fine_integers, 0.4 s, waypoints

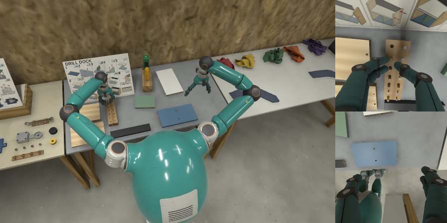R 384 -297 253, 0 1 -100, 0 -100 -1, 126, tips 0 -75 146, 12 74 147, -12 74 147. L 585 250 64, 0 0 -100, 1 -100 0, 12, tips 0 15 145, 12 -14 147, -12 -13 147. Base. Camera -375 184 1235, 55 -22 -81, -28 -96 7
38413,-29708,25332,-31338,-73,56,12610,0,-7489,14558,1151,7363,14674,-1152,7363,14674,58545,25010,6442,-31382,-121,30,1159,0,1512,14526,1152,-1367,14660,-1152,-1347,14665,0,0,0

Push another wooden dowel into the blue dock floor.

38413,-29710,25323,-31338,-72,60,12610,0,-7487,14559,1151,7360,14675,-1152,7360,14675,58542,24938,4780,-31425,12,142,1219,0,1596,14554,1151,-1377,14656,-1151,-1379,14676,-4,-2,0
